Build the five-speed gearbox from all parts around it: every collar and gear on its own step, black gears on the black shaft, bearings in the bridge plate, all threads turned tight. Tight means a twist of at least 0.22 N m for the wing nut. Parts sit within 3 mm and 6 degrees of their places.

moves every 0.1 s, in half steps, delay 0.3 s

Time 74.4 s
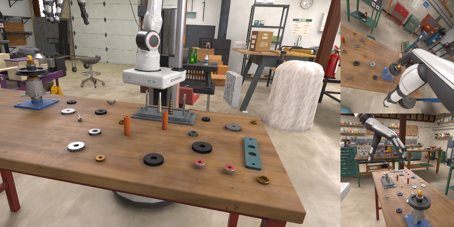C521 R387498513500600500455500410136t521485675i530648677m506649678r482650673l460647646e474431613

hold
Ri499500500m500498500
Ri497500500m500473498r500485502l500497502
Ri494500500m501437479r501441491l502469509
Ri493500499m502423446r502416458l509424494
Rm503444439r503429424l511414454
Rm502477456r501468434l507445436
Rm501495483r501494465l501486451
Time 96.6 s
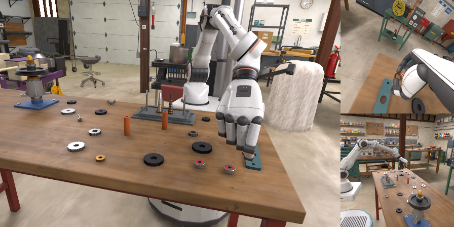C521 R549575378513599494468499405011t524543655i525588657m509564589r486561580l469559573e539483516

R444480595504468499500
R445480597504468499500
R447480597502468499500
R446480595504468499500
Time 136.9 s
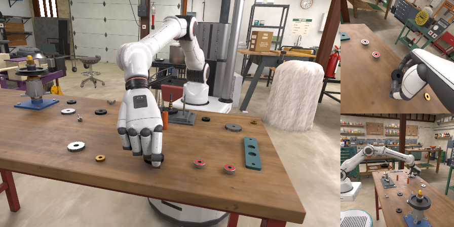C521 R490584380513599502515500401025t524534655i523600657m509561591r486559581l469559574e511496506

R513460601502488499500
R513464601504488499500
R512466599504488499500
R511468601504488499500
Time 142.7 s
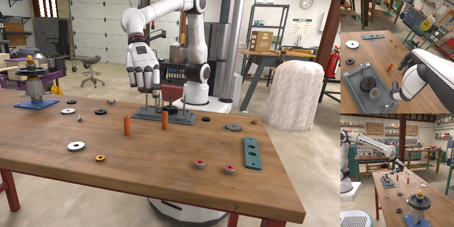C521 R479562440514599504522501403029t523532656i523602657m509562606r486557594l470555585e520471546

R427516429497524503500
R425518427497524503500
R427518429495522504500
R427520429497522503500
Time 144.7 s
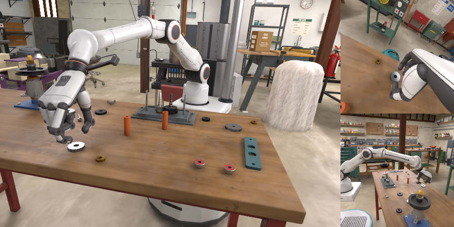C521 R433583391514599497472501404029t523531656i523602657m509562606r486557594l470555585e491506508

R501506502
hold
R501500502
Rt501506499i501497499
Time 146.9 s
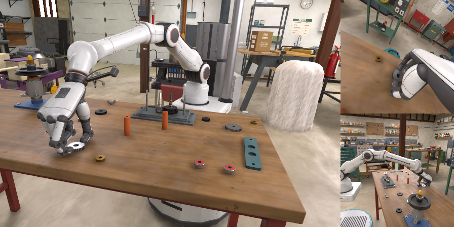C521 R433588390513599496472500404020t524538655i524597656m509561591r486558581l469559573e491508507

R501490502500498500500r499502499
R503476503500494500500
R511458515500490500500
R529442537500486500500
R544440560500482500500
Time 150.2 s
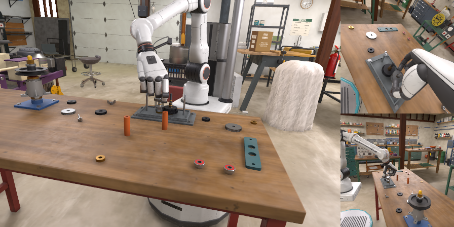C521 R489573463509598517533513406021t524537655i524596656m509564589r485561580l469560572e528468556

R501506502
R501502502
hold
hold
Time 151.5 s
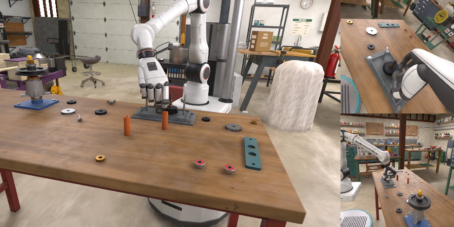C521 R489576464508598518533514407025t524535655i524599656m509564589r485561580l469560572e528468555

Rm500500509r500499506l501499505
Rm500500508r500500504
Rm500500506r500500503l500500502
Rm500500503r500500503l500500502
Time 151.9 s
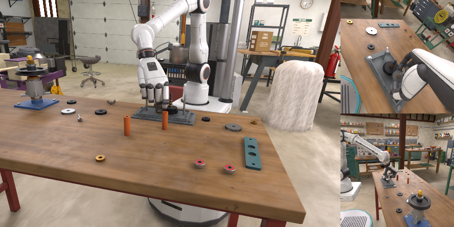C521 R489576464508598518533514407027t523533655i524600656m509562597r486557587l469557578e528468555

Rr500500503l500500502
R500490500m500500501r500500503l501500502
R501474502
R501454502l501499502
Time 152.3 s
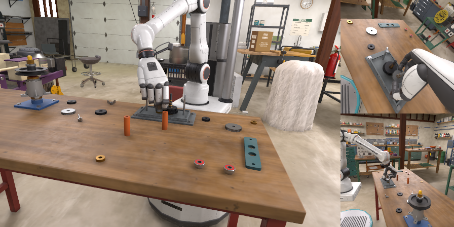C521 R489576464508598518533514407027t523532655i524600656m509562605r486557591l469557581e528468555

R501436502
R490438501499500498500t500498502i499502503
R474458504499498498500
R447482506497498497500i499502502
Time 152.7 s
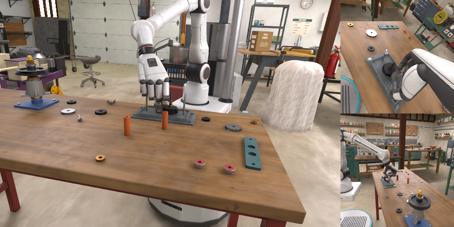C521 R489567463508598517533514407027t523532655i524600656m509562605r486557594l470556584e530468558

R420500506495498497500
R402512508495498497500
R394518508495496497500
R396520510
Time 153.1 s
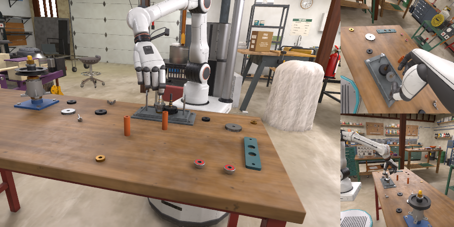C521 R482562464509598515534511407031t523530657i523603659m509562605r486557594l470556584e526469555

R396520510496498499500
R396520510496498499500
R398524509496498499500
R400528509494496500500
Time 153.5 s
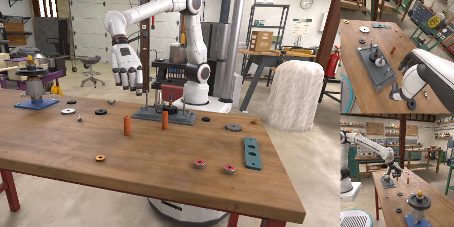C521 R459566465511599512536507407031t523530657i523603659m509562605r486557594l470556584e511473547

R404530509494496500500
R425530507496498499500
R451530505496498501500
R476522503
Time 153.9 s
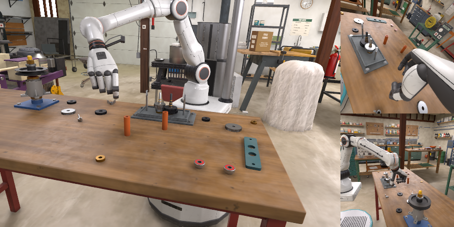C521 R436571467513599508539502408031t523530657i523603659m509562605r486557594l470556584e494482541

R494508500499500503500
R500500500
hold
hold
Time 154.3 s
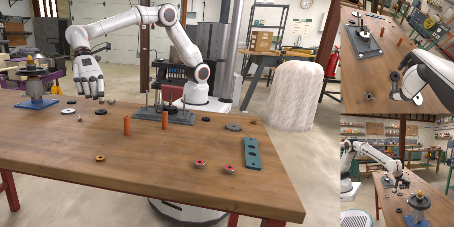C521 R427577467513599506540500408031t523530657i523603659m509562605r486557594l470556584e488487540

hold
hold
R504496501
hold
hold
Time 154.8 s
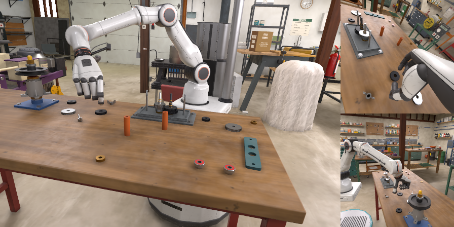C521 R427577467513599506540500408031t523530657i523603659m509562605r486557594l470556584e488486540

hold
R505514490
R509528481
R510542480
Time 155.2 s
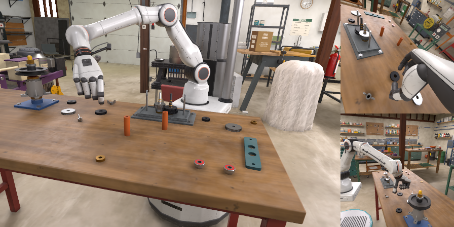C521 R427577467513599506540500408031t523530657i523603659m509562605r486557594l470556584e488486540

R508544487
R506536494
R502520499
R500506500498500501500
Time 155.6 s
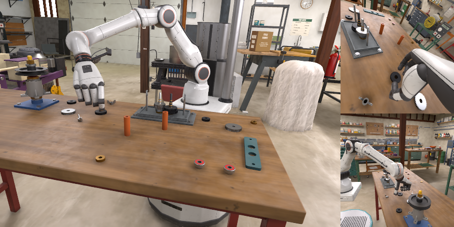C521 R428585463513599506540500408031t523530657i523603659m509562605r486557594l470556584e487489537

R501504502
Rt499500501
Rt500506498i501495498
hold
hold
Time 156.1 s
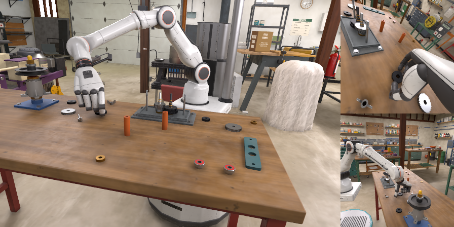C521 R429588463513599505540500408031t524530657i523602658m509562605r486557594l470556584e486489537

Rt499497501i500496500
Rt500500501i501496499
Rt500507499i501491496m500500496r500500497l500500497
Rt501514497i502487494m500499495r500500496l501500496
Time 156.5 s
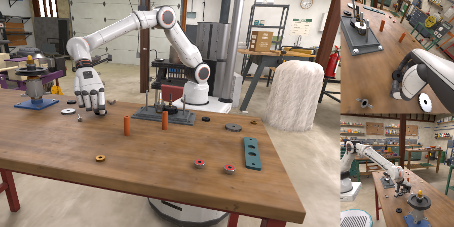C521 R429588463513599506540500408024t523534655i524598657m509562605r486557594l470556584e486489537

Rt501516496i502486494r500500496l501501496
Rt502517494i503484495m500500495r500500496l501501496
Rm500500495r500500496
Rr500501496l501501497
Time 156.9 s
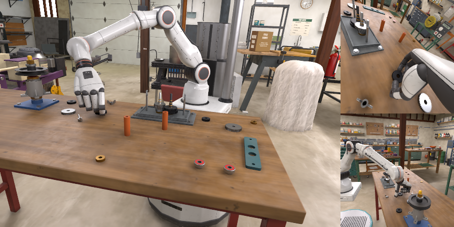C521 R429588463513599506540500408021t524536655i524595656m509561600r486557589l470556580e486489537

Ri502483493m500500496r500501496l500501497
Rm500500496r500501496l500501497
hold
Rm500501496r499501497l500501497
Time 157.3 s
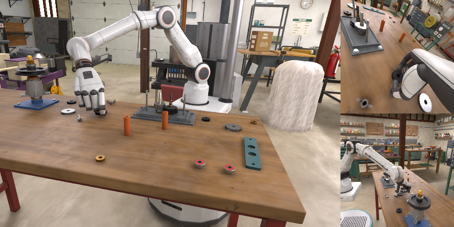C521 R429588463513599506540500408021t524536655i524595656m509562595r486558585l470557576e486489537

hold
R501500502m500502498r499502498l500501498
hold
hold
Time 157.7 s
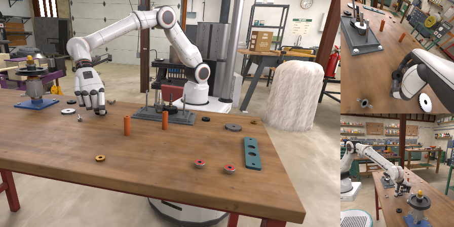C521 R429588463513599506540500408021t524536655i524595656m509563590r486559581l469559573e486489537

R503488501m500500499r500502499
R507472502
R523450501
R544434499
R568432497
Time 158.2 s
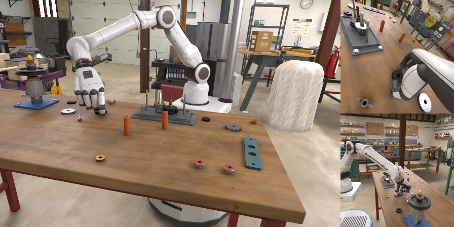C521 R429586463513599506540500408022t524536655i524595656m509564589r486561580l469559572e487488537

R587436498
R596442499
R598448498
R602450497
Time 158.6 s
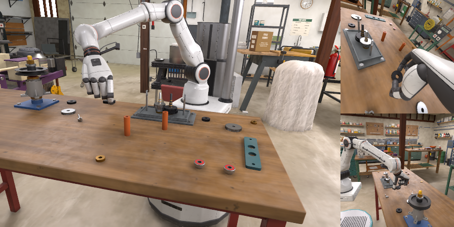C521 R442572463512599505540500408022t524536655i524595656m509564589r486561580l469559572e499479542

R604454498
R604456498
R604460497
R606466496
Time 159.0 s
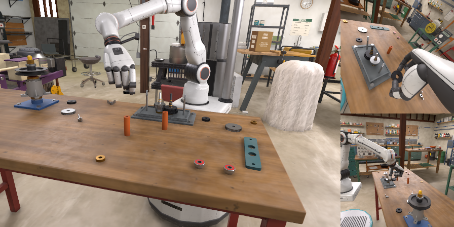C521 R464562462512599505540500408022t524536655i524595656m509564589r486561580l469559572e516471550

R608474497
R604490498
R592510498
R558528498
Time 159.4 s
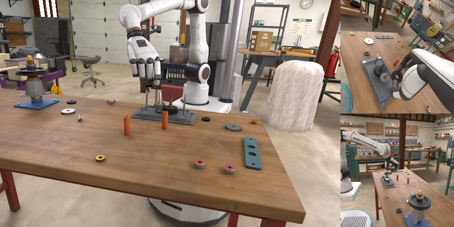C521 R487555461512599506540501408022t524536656i524595656m509564589r486561580l469559572e530468559

R527536500
R504524501
hold
hold
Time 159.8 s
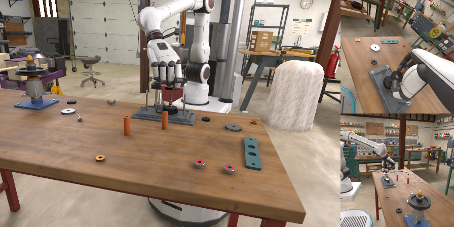C521 R501561461512599506540501408022t524536656i524595656m509564589r486561580l469559572e535467564

R501498502
R501502502
R500520500507500502500
R499538498514498506500
R499550496518496509500
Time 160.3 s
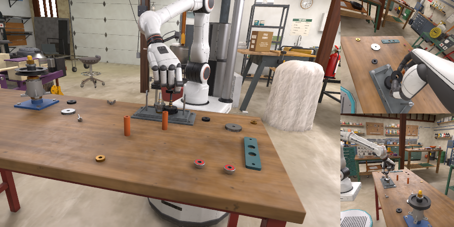C521 R501561461513599506540500408022t524536656i524595656m509564589r486561580l469559572e535467564

R499550496515498508500t500516493i503484494
R502536499510498505500
R501520502
R501512502
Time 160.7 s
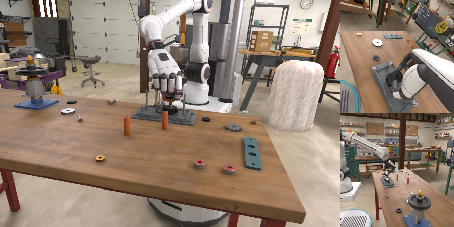C521 R500570461508598516541512410022t524536656i524595656m509564589r486561580l469559572e531468557

R501512502
R501508502
hold
hold
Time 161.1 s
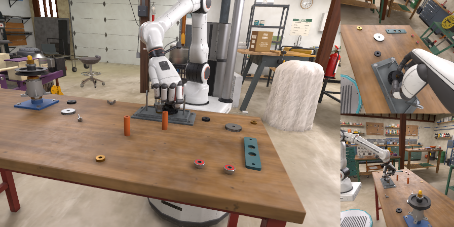C521 R500575461507598520541515410022t523536655i525594657m509564589r486561580l469559572e530468556

Rt501513495i502488495
Rt500504499i500496499
Rt500499500i500501500
Rt500498500
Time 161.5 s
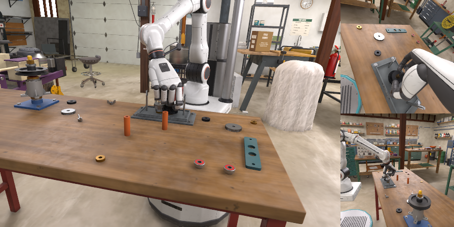C521 R500576461507598519541515410022t523536655i525594657m509564589r486561580l469559572e530468556

Rt500497500i500502500
Rt500497500i500503500
hold
Rt500500499i499503500m500499506r500497504l501498504
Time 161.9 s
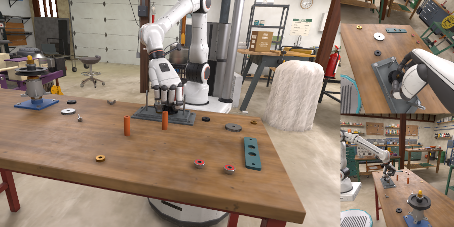C521 R501576461507598519541515410023t523535655i524596657m509564589r486561580l469559572e530468556

Rm500499508l501498505
Rt500501500m500499508r500497505l500498505
Rm500499508r500497505l500500504
Ri500500499m500499507r500497505l500500504
Rm500500506r500498504l500501504
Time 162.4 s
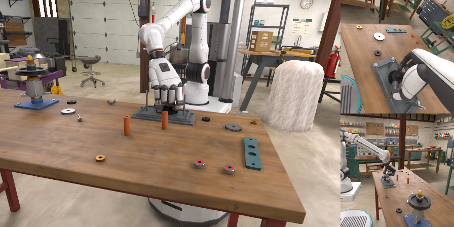C521 R501576461507598519541515410027t523533654i523599657m509562595r486558584l469557576e530468556

Rr500500503l501500502
R498496501m500500502r500500502l501500502
R498484501r500501502
R501468502r500501502l500499502
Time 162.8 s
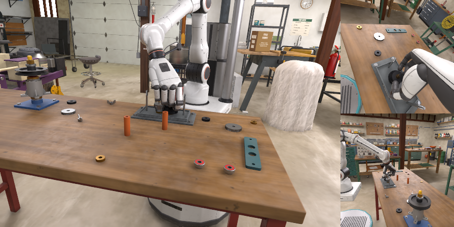C521 R501576461507598519541515410026t523533655i524599656m509562604r486555590l469557581e530468556

R501444502r500501502
R496428501t500498500i499502501r500501502
R478438503500504500500t497496506i498506508l501499501
R455460504497506499500
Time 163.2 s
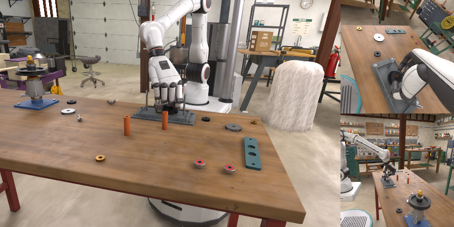C521 R500571461506598519541515410026t523533655i524599656m509561605r486556592l469557583e531468558

R424482505497508497500
R399496507497510499500t499499502
R389506508497510499500
R389510508497510499500t499499501
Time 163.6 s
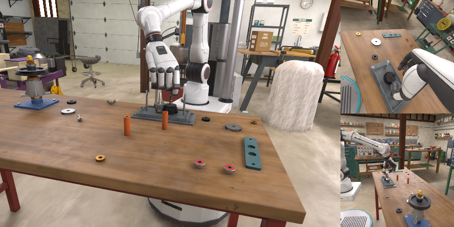C521 R494560461507598517539513409032t520529660i522605664m509561605r486557594l470556584e530468558

R389512506496510501500t502499501
R389512506496510501500
R389514508496512501500t502499500
R391516507496512501500
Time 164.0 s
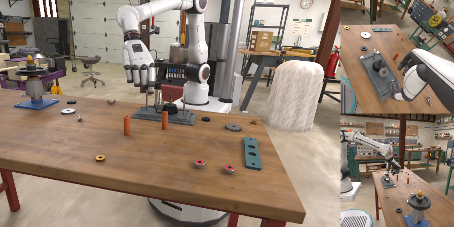C521 R470561462510598514532510406033t520529662i522605664m509561605r486557594l470555584e520470551

R389518508496510501500
R389518508496510501500
R393518507496510501500
R390518505494512502500
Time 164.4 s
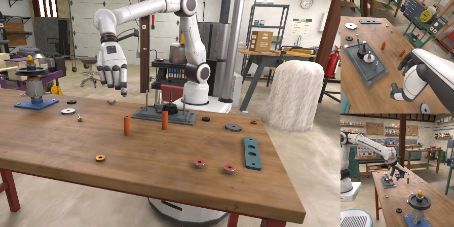C521 R446564463512599510524507403034t522528662i522605664m509561605r486557594l470555584e505476545

R390522505494512502500
R391522507494510502500t501503495i501497495
R395526506496510501500t500503499i501497499
R403528505496512501500t500509498i501492498m500500497r500501497l500500498
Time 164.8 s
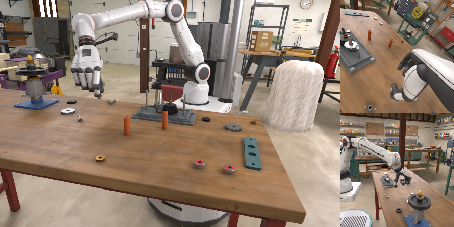C521 R422568464514599506516504401034t522527662i522605664m509561605r486557594l470555584e490485541

R430528505496510501500t499502501i500498500m500501500r500501500l501500500
R457524503497506503500t500507498i501493497m500500498r500501498l500500498
R481514500497504505500t501511496i502489495m500500496r500500496l501501496
Rt501497497i500504498m500500502r500500501l500500501
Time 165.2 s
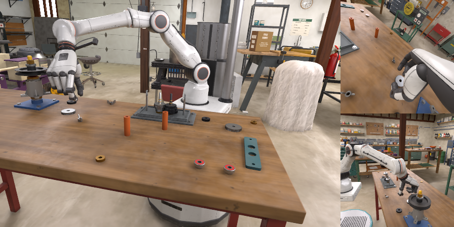C521 R401574465515599503508501400026t522533660i523599662m509561603r486557592l470556583e475498539

Rt502495496i500505497
R503498501t500490500i498510501l500500503
R503498501500500500500l500500501
R503504495
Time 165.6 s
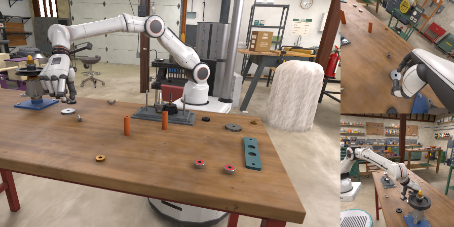C521 R396577465514599501506500400020t523537657i524596658m509562603r486557591l470556582e474499539

R503518482
R502532474
R501542477
R502540485
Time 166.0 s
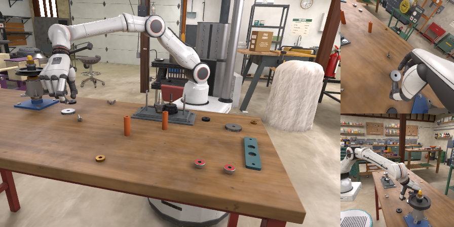C521 R397578464514599501506500400030t523530657i523602659m509562606r486558593l470556584e474500538

R502530493
R502514499
hold
hold
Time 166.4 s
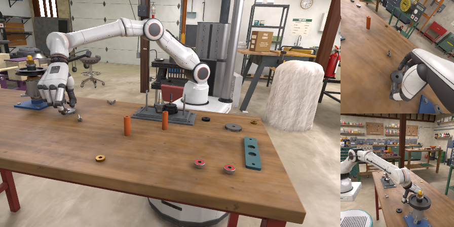C521 R397587459515599501506500400031t523530657i523603659m509562606r486558593l470556584e472504535

hold
Rt501506498i501495498
R503502501
Rt500500499
Rt500505499i501495499m500500498r500500499l501500499
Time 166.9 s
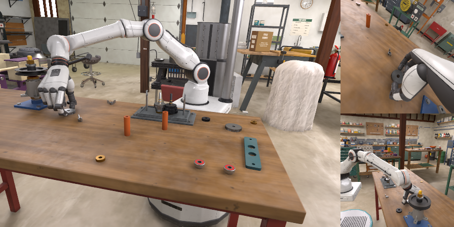C521 R396588459514599501506500400029t523531656i523602658m509562606r486558593l470555584e472504535

Rt501513497i502488496m500499495r500500496l501501496
Rt502521495i503482494
Rm500500495r500500496l501501496
Rt502520493i503481492m500500495r500500496l501501497
